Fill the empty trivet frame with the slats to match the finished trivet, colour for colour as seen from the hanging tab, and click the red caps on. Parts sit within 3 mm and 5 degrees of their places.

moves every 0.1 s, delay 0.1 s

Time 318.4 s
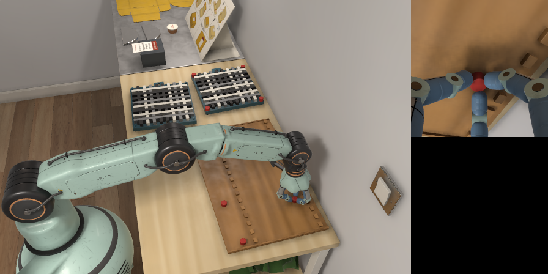C546 R569759434517599503597483519016t500483645i513507645m486508645e474678418

R491500498t500499500i501501501m499500501
R492499498t500500501
R491500498i503502501
R491500498
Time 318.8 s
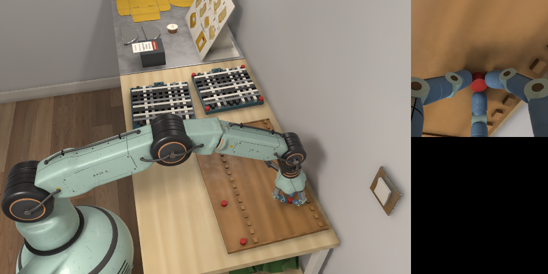C546 R565759433517598503597483519019t500482646i514508646m485508646e473671418

R491500498i501500500
R492500498
R493500499
hold
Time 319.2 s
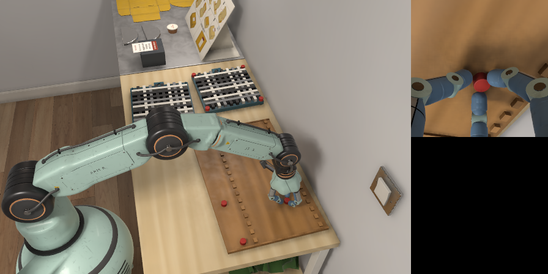C546 R561759433517598503597483519020t500483647i516509646m484509647e471665418

R499500500
R500500500
R498500499
R495500499
